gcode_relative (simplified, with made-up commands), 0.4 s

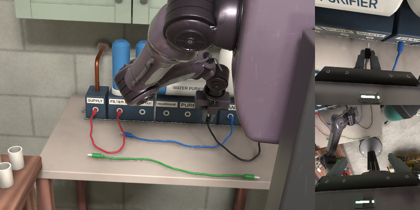R 374 44 588, 0 0 -100, 0 -100 0, 110. L 590 163 58, 42 7 -91, 15 -99 -1, 13. Base. Camera -613 203 686, 89 10 -44, 14 -99 4

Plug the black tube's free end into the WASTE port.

T2 G91 G1 X-0.5 Y-0.1 Z-4.5 A-0.1 B-0.2 C-1.5 S0.0
